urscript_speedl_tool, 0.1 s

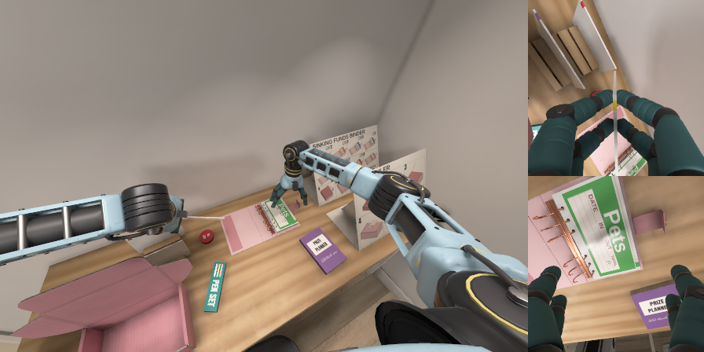R 101 561 457, -3 99 -16, 99 6 13, 112, tips 19 -66 131, 19 66 131, -19 66 131, -19 -66 131. L -258 421 287, -30 82 48, 4 -49 87, 0, tips 18 6 131, 19 -8 130, -19 -7 131, -19 7 130. Base. Camera 1483, 0 68 73, 100 0 0

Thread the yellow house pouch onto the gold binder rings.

speedl(in_tool([-0.095, -0.031, 0.041, 0.14, -0.34, 0.59]), a=5) # right
rq_move(0) # right
set_thumb([0.000, 0.000, 0.000]) # right
set_index([0.000, 0.000, 0.000]) # right
set_middle([0.000, 0.000, 0.000]) # right
set_ring([0.000, 0.000, 0.000]) # right
speedl(in_tool([-0.102, 0.039, -0.067, -0.48, 0.17, 0.45]), a=5) # left
rq_move(255) # left
set_thumb([0.000, 0.000, 0.000]) # left
set_index([0.000, 0.000, 0.000]) # left
set_middle([0.000, 0.000, 0.000]) # left
set_ring([0.000, 0.000, 0.000]) # left
set_base([0.000, 0.000, 0.00])
